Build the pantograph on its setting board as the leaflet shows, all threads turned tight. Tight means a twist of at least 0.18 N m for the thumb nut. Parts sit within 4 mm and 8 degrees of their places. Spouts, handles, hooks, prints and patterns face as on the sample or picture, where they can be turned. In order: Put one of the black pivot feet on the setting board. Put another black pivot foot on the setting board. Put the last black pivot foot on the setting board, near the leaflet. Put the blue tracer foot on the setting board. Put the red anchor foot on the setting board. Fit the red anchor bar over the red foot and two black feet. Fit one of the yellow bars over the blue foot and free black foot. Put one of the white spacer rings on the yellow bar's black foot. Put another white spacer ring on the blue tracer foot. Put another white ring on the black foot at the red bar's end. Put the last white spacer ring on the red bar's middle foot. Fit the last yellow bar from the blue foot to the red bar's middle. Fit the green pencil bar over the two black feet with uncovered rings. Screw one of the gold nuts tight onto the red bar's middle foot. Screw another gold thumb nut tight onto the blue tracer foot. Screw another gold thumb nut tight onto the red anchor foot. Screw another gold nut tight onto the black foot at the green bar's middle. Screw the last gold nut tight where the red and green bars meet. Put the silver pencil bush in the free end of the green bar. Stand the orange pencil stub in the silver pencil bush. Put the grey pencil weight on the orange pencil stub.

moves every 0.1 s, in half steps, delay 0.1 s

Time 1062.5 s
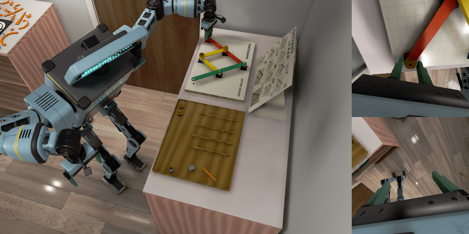C554 R405759375499600501437500422110e328704379 L540803622499600500450500413035e463748619

L500500500500394500500e500502500
L500500500500396500500
L500500500498396499500e502504501
L500500500500398500500
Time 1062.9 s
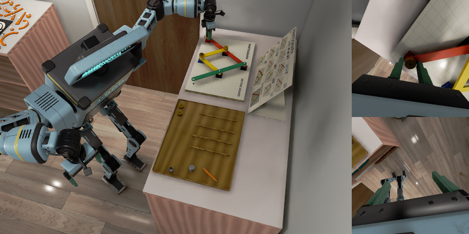C554 R405759375499600501437500422110e328704379 L540803622499600500526500404035e464749618

L500500500500396500500
L501500498500396500500e498498499
L500500500500396500500
L500500500500394500500e500504500
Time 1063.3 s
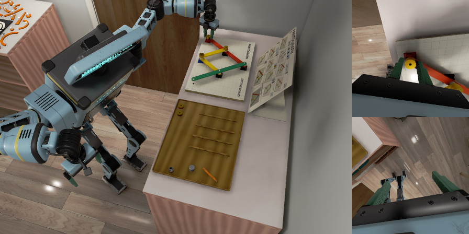C554 R405760375499600501437500422110e328704379 L540803622499600500586501450035e463748619

L500500500500394500500
L500500500500396500500
L500500500500396500500e500500500
L500500500500400500488
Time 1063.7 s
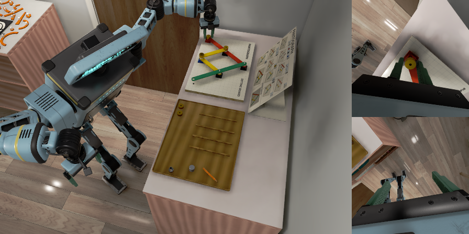C554 R405759375499600501437500422110e328704379 L540803622499600500597501526035e463748618

L500500500498428499500
L500500500500468500500
L500500500500526500500e500504500
L500500500500578500500
